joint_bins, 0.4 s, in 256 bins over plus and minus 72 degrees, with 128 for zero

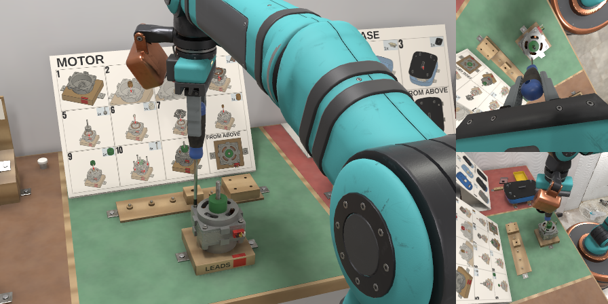R joints 8 -9 99 0 90 -62, 553 -74 255, 0 -1 -100, -81 59 0, 33. Camera -180 280 655, 76 -43 -49, -48 -88 2

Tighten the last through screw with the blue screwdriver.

127 128 128 128 127 211 2
